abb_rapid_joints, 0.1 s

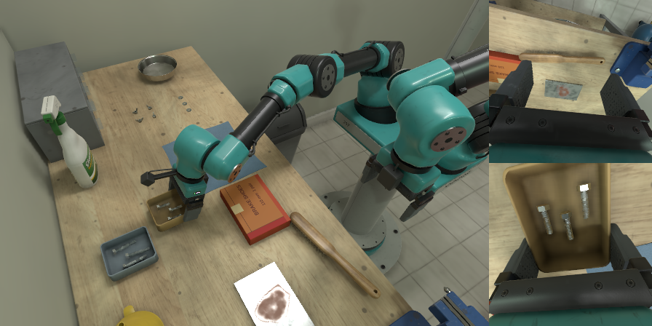R joints -18 74 34 -27 63 25, 891 -39 34, 30 -1 -95, 0 -100 1, 89. L joints -12 18 102 -22 66 21, 559 274 223, 0 0 -100, 0 100 0, 94. Camera 1002 437 732, -35 -56 -76, -86 51 2
T_ROB_R: MoveAbsJ [-17.9,74.4,34.0,-27.3,62.8,25.4], vmax, fine, tool0;
T_ROB_R: g_MoveTo 88.7;
T_ROB_L: MoveAbsJ [-11.6,17.9,102.0,-21.6,65.9,21.5], vmax, fine, tool0;
T_ROB_L: g_MoveTo 94.0;

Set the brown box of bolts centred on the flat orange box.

T_ROB_R: MoveAbsJ [-18.5,69.8,40.7,-25.8,60.4,19.7], vmax, fine, tool0;
T_ROB_R: g_MoveTo 86.6;
